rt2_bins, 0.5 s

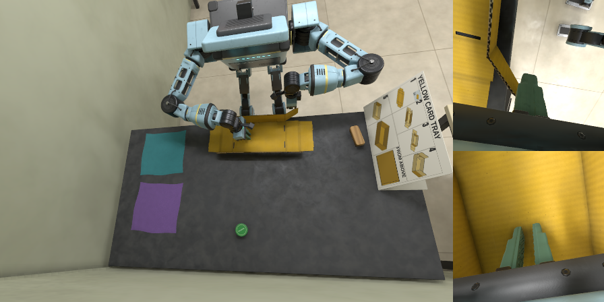R 469 -54 817, 2 32 -95, 100 -3 1, 14. L 333 172 850, 0 0 -100, -100 4 0, 0. Base. Camera 1021 102 2036, -36 -20 -91, -2 98 -21

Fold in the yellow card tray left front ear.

0 128 128 128 128 128 128 222 135 135 127 128 128 128 255 128 128 128
